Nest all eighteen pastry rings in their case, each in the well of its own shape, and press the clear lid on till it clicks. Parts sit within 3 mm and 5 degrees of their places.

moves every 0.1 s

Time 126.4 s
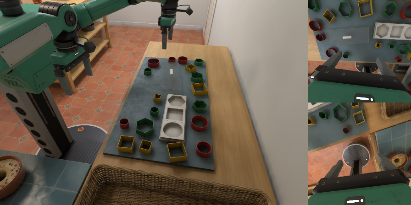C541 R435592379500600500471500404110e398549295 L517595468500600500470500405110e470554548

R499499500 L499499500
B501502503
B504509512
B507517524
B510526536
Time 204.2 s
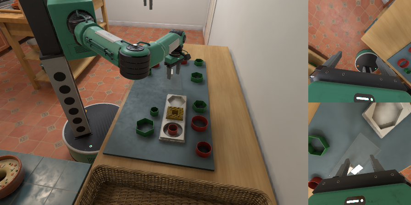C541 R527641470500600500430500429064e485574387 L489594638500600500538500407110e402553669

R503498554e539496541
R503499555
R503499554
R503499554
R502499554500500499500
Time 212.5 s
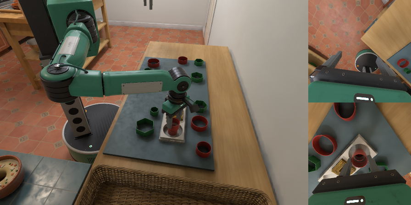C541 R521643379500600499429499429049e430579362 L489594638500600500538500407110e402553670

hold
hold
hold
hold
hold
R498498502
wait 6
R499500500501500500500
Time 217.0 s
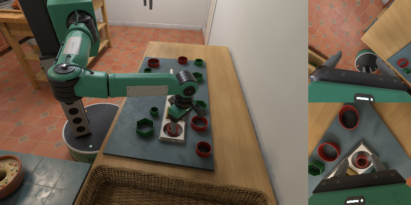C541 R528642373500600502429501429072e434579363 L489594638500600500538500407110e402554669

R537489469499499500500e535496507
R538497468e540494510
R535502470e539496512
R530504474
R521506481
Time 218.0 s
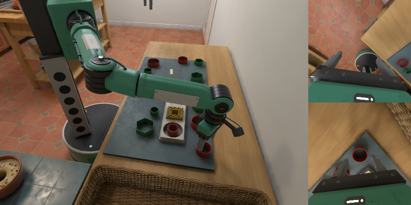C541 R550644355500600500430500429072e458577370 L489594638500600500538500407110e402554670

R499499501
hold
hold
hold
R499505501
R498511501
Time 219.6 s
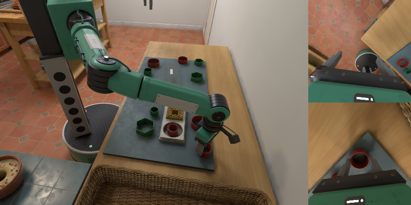C541 R550654356500600500430499429057e460577371 L489594638500600500538500407110e402554670

hold
hold
R498498500500500499493
R498498500500500499504
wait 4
R500492501501500501500
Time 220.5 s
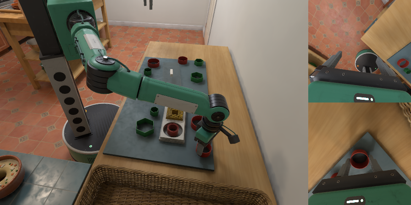C541 R550654355500600500430500429057e460577371 L489594638500600500538500407110e402554670

R500484501
R499477501
R498473501
R493473506
R486478512
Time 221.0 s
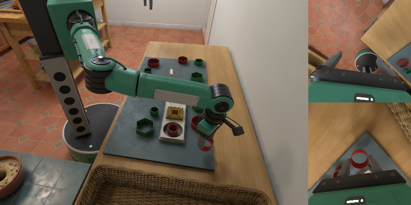C541 R549642356500600500430500429057e457577370 L489594638500600500538500407110e402554670

R476485519
R468491526e468505490
R462495531e463507490
R460499534e463506491
R463505532e470505494
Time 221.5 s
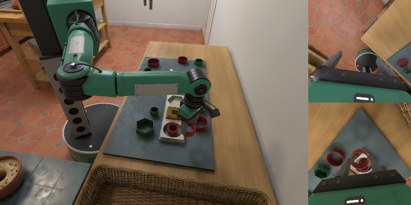C541 R532638370500600500430500429057e439579364 L489594638500600500538500407110e402553670

R468510527
R477509520
R485507512
R492504506
R495502503
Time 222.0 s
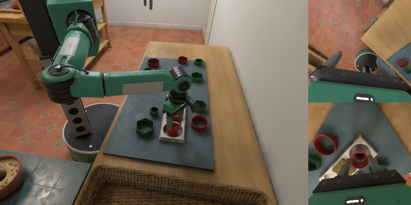C541 R521643379499600500430500429057e430580363 L489594638500600500538500407110e402553670

hold
hold
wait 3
R499499500
R498502500
R498504500
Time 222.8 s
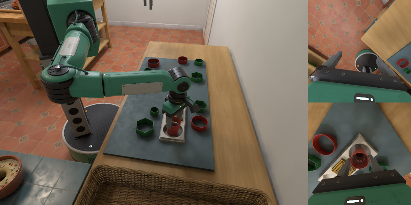C541 R521643380499600500430500429057e430580363 L489594638500600500538500407110e402553670

R499504500
R499504500
R499504501
R499504501
R499505500
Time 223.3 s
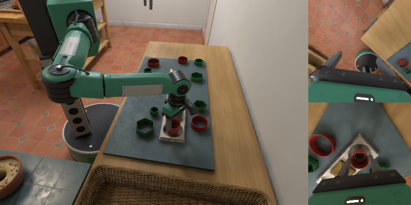C541 R521646380499600500430500429057e430580363 L489594638500600500538500407110e402553670

R499505500
R498504501
R498504501
R499504500
R499504500
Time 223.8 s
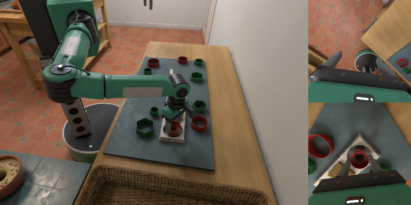C541 R521650380499600500430500429057e431579363 L489594638500600500538500407110e402553670

R499504501
R499504501
R499504500
R499503500e501502500
Re502505501
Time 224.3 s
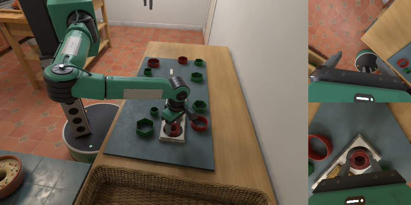C541 R521653380499600501430500429057e431579363 L489594638500600500538500407110e402554670

R499499501
hold
hold
hold
hold
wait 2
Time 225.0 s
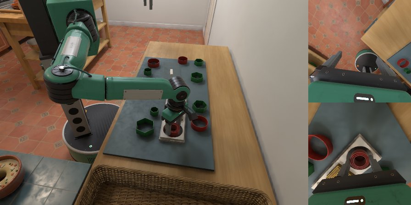C541 R521653380499600500430500429057e431580363 L489594638500600500538500407110e402553670

R499499501500500500523
hold
hold
hold
hold
hold
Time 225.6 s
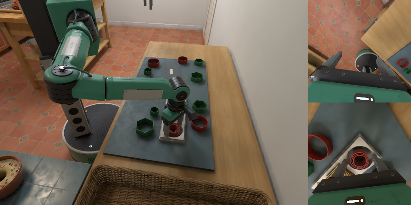C541 R521653380499600500430500429080e431580363 L489594638500600500538500407110e402553670

R499491500e499508500 Le501505499
R500484501e500508500
R501480508e501503500
R502479518e507500501
R505481531
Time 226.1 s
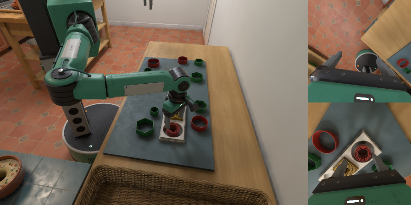C541 R522644385499600500430500429080e431583363 L489594638500600500538500407110e402554669

R508483542
R509489550
R509496554
R509499555
R509499555
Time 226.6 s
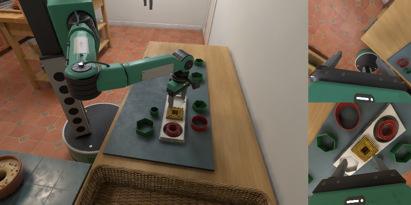C541 R527641413499600500430499429080e445579366 L489594638500600500538500407110e402554669

R509499555
R509499555500500499500
R509499555
R510498555
R510498555e543492525
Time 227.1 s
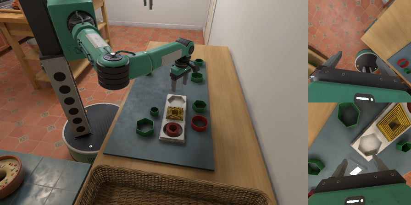C541 R533641443500600500430499429080e467576374 L489594638500600500538500407110e402554669

R509499555e543491528
R509499555e542492531
R509499555e541495533
R510498554e540495537
R509499555e538494539
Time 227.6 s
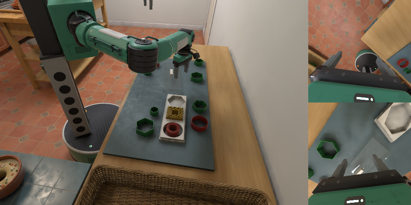C541 R538641473499600499430499429080e489572392 L489594638500600500538500407110e402554669

R509500554e536495542
R509499555e533497543
R510498555e531497547
R509499554e528497548
R509499554
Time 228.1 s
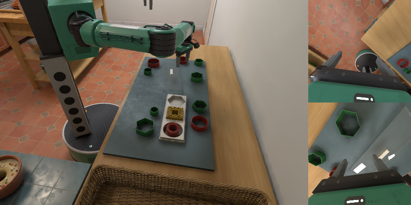C541 R544641503499600499430499429080e507570416 L489594638500600500538500407110e402554669

R509499554
R509499554
R509499553
R508502548
R507505540
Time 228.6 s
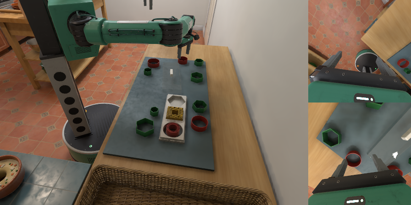C541 R549642531499600499430499429080e516571443 L489595638500600500538500407110e402554669

R505506528
R503506516
R501503506
R500500501
R499499499500500499500
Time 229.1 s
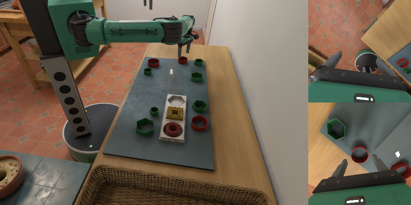C541 R550644538499600500430499429080e518573452 L489594638500600500538500407110e402554670

hold
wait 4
R500499498
hold
hold
hold
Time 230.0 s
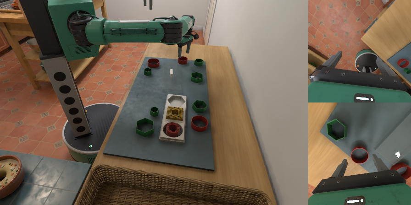C541 R551644538500600499430499429080e518573452 L489594638500600500538500407110e402554670

R499506499501500500500
R498512499
R498516499
R499516500e501507505
R499513499e501504505
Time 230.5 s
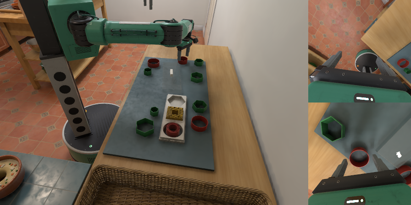C541 R550651538500600500430500429080e518576452 L489594638500600500538500407110e402554670

R499509499
R499504499
hold
hold
R499499500500500500479
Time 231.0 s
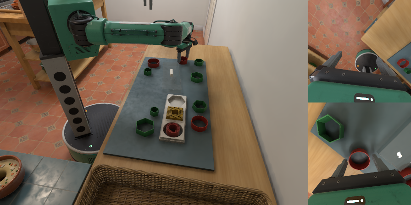C541 R550653538500600500430500429079e518577452 L489594638500600500538500407110e402554670

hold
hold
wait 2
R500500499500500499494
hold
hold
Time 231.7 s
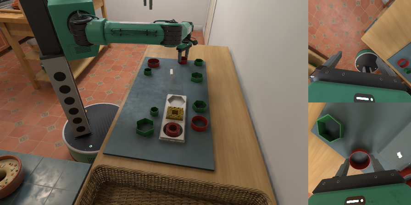C541 R550653538500600500430500429065e518577453 L489594638500600500538500407110e402554670

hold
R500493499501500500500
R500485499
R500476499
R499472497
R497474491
